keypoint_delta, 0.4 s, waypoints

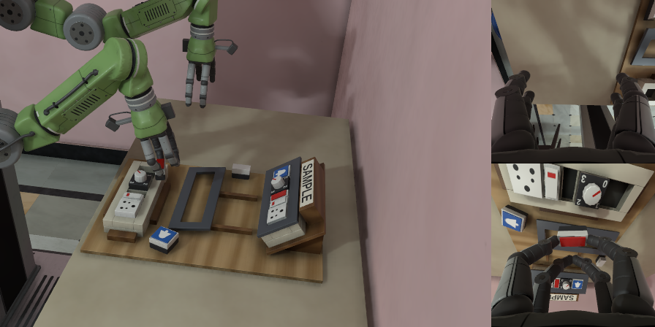R -128 677 984, 31 95 3, -9 0 100, 38, tips 18 -27 146, 18 27 146, -18 4 146, -18 -6 146. L -77 655 1299, 0 100 0, -11 0 -99, 126, tips 18 74 147, 18 -74 147, -18 -74 147, -18 74 147. Base. Camera 805, 4 56 83, 100 -6 0

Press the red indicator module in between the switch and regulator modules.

R471500519442500469514500415t500522492i500468487m500469480r500531480 L499499500501501500501501500 B500500500
